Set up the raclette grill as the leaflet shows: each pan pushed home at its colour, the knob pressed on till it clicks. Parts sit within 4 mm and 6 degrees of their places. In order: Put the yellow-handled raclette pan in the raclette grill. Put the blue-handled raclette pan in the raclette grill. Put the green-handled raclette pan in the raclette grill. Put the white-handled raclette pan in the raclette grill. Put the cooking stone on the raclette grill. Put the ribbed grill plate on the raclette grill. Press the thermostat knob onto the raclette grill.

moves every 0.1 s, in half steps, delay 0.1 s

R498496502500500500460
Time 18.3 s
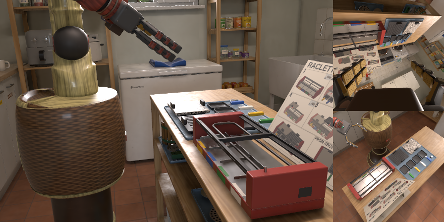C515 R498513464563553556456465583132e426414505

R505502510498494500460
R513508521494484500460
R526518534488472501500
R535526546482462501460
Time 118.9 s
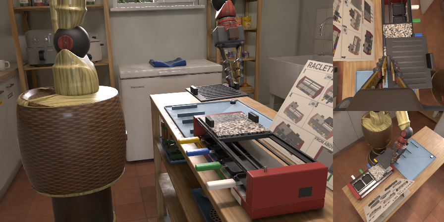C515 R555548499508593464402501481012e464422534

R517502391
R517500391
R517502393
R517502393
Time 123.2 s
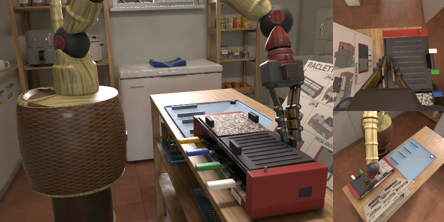C515 R572568429505593464402498482012e489449498

R498502504
R498500504
hold
hold
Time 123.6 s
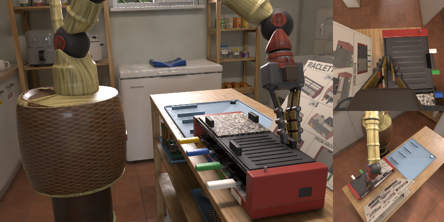C515 R573568429504593463402497482012e490450498

R498502504500500500518
hold
hold
hold
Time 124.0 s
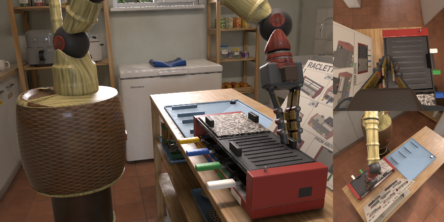C515 R572568429505593463402498482012e490450498

hold
hold
hold
hold
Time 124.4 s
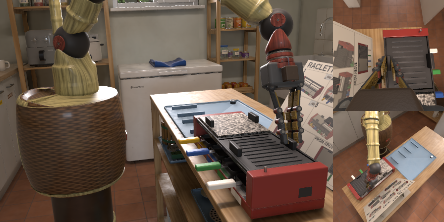C515 R573568429504593463402497482018e490450498

hold
hold
hold
hold
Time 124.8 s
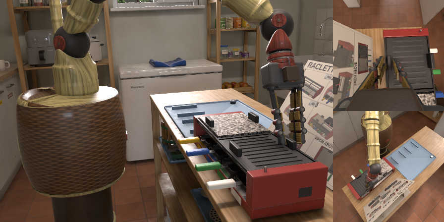C515 R573569429504593463402497482029e490450498

hold
R496466504
R497434512500500502516
R499418540502500500500
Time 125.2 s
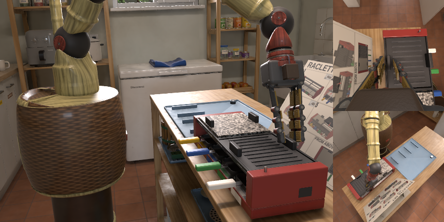C515 R573563430504593463402496482030e488447500

R495434576504500502500
R497458600506500502500
R501480610508500501500
R502496614508500501500
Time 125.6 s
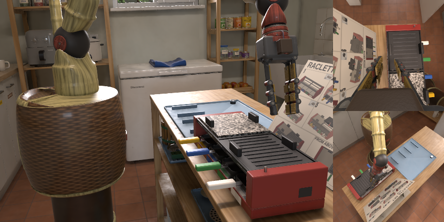C515 R573553445504594465402497481042e485440506

R502502614508500501500
R499504612508500501500
R499506612508500501500
R500508614508500501500
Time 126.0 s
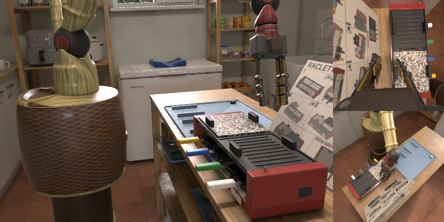C515 R574555472503596471402497481046e484436518

R500510614506500502500
R499510612506500502500
R499508612508500499500
R497508612508500499500
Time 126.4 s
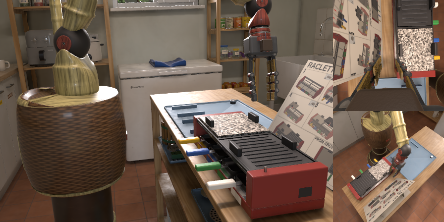C515 R575557495502597475402497481046e484434528

R497508612508498501500
R500508614508498501500
R502508614508500501500
R501510612508500501500
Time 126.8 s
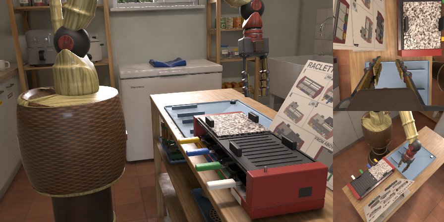C515 R575560519502598479402497480046e485435537

R501508612508500499500
R499508612508500499500
R499508612508500499500
R499510610508500501500
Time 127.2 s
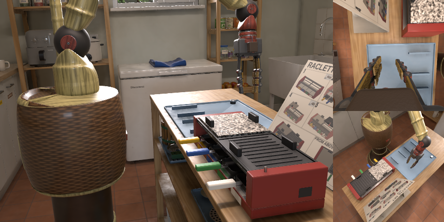C515 R576562543502599483402498480046e486436546

R499510610508500501500
R501508610510498501500
R501508610510498499500
R501508610508500499500
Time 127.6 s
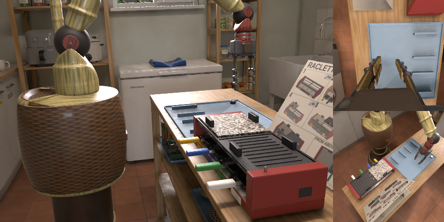C515 R576565566501599489402498479046e488439555

R501508610508500499500
R501508610508500501500
R501510608508500501500
R501512608508500499500
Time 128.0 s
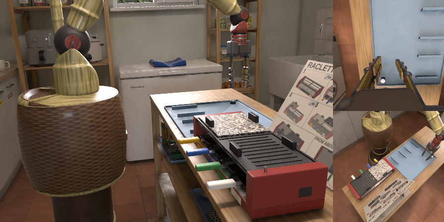C515 R577567587500600492402498479046e490442563

R501514606508498499500
R501516606508498499500
R501522600508500499500
R499526578508500499500
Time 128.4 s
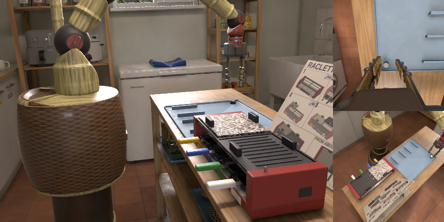C515 R578571613500600497402499478046e493451576

R499524552
R500516524504500500500
R499510508
hold
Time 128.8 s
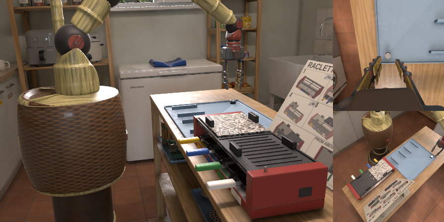C515 R578576620499600499402499478046e495455579

hold
hold
R498498498
hold
hold
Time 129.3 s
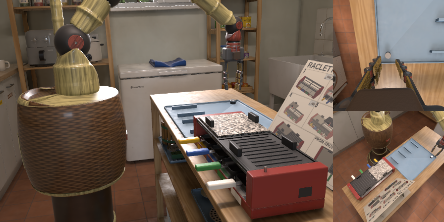C515 R578576621500600500402500478046e495455580

hold
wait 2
R500496496
R500496494
R500496494
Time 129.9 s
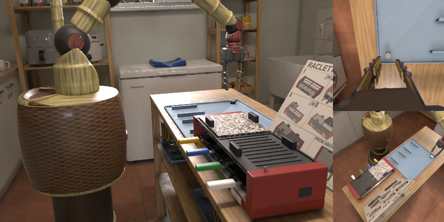C515 R578577621500600500402500478046e495455580

hold
hold
R499530492
R503560488
